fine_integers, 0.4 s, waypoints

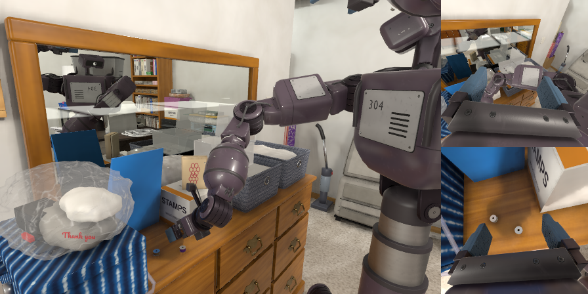R 655 -105 83, 52 -57 -63, -74 -67 -1, 94. L 306 0 711, 21 -97 -11, -97 -20 -11, 94. Camera 610 611 518, -8 -97 -24, -100 8 2
65484,-10531,8342,23388,-10477,11203,9400,30616,-38,71058,14119,-12732,13798,9400

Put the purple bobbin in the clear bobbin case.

66333,-11663,2139,23391,-10458,11169,4532,30670,-41,71021,14123,-12731,13793,9400
